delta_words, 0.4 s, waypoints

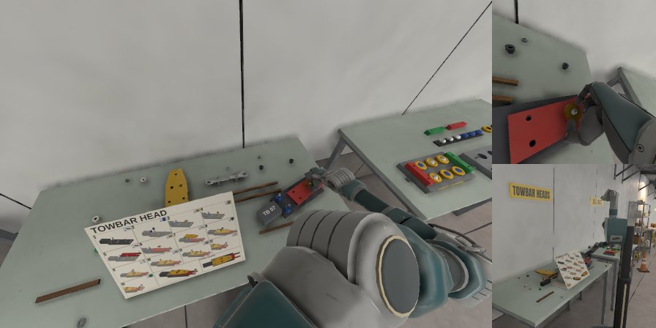R 299 703 462, -14 99 2, 13 -1 99, 20, tips 17 22 107, 17 69 108, 7 46 62, -10 43 56, -22 42 51. Base. Head -45 50. Camera 752, 0 77 64, 100 0 0

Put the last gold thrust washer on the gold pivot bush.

R left 1 down 5 tipaway 0 close 15t500504498i501494498m500500500r500500500l501499501 B500500500
